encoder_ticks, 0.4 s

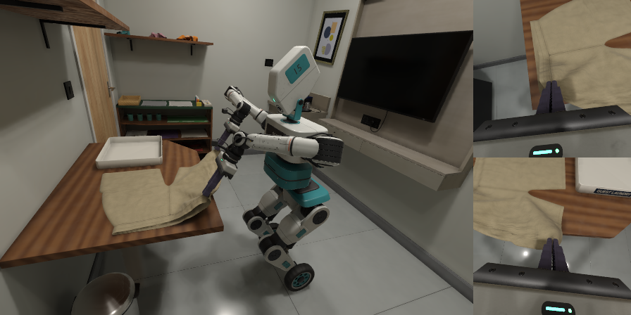R joints 128 42 -100 133 -90 85 -84, 412 -147 141, 51 -5 -86, -11 -99 -1, 4. L joints 127 47 -120 110 86 -62 58, 554 211 104, 51 -5 -86, -10 -100 0, 2. Torso joints 195. Base. Camera 723 938 611, -33 -84 -42, -94 34 7
3503,2522,912,3556,1028,3020,1092,4,3495,2583,680,3304,3029,1343,2707,2,195,0,0,2048

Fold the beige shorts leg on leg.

3540,2524,964,3565,1136,3053,1095,3,3546,2603,678,3348,3092,1296,2700,0,194,0,0,2048
